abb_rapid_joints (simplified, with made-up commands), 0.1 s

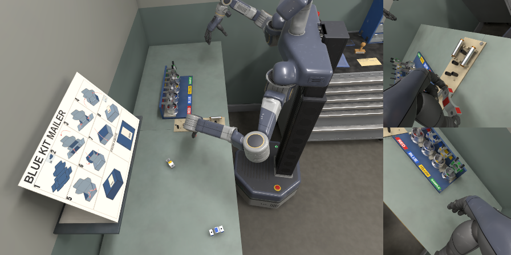R joints 74 80 -56 97 86 -103 -6, 421 -366 243, -23 -11 -97, 87 41 -26, 96, tips 15 -12 123, 21 106 124, 4 106 125, -13 107 122, -28 104 102. L joints 70 82 -99 89 118 -63 -92, 459 257 72, 24 -3 -97, 11 99 0, 35, tips 15 -12 124, 15 -80 125, 7 -44 63, -10 -42 56, -22 -41 51. Torso joints 591. Base. Camera 233 1035 1074, 19 -61 -77, -98 -19 -9
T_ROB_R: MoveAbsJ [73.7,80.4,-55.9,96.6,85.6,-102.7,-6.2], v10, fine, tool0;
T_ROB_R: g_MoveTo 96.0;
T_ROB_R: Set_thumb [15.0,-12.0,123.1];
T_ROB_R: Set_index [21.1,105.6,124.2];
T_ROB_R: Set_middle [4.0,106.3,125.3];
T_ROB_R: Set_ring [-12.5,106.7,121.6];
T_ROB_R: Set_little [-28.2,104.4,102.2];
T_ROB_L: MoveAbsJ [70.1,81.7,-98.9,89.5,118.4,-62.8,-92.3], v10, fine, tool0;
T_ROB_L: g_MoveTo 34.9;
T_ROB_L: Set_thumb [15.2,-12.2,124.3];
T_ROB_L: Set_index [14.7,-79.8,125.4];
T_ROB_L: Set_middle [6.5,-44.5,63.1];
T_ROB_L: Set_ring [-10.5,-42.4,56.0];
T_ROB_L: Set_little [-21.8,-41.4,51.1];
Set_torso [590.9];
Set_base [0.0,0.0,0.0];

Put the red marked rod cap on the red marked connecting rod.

T_ROB_R: MoveAbsJ [73.8,80.3,-55.9,96.8,85.6,-102.7,-6.2], v10, fine, tool0;
T_ROB_L: MoveAbsJ [62.1,84.2,-96.7,87.3,118.2,-59.2,-83.4], v400, fine, tool0;
T_ROB_L: g_MoveTo 19.5;
T_ROB_L: Set_thumb [15.3,-27.5,122.2];
T_ROB_L: Set_index [16.1,-64.8,123.4];
T_ROB_L: Set_middle [6.6,-44.6,63.1];
T_ROB_L: Set_ring [-10.7,-42.6,55.7];
T_ROB_L: Set_little [-21.0,-40.6,51.7];
Set_torso [591.7];
Set_base [0.0,0.1,0.0];
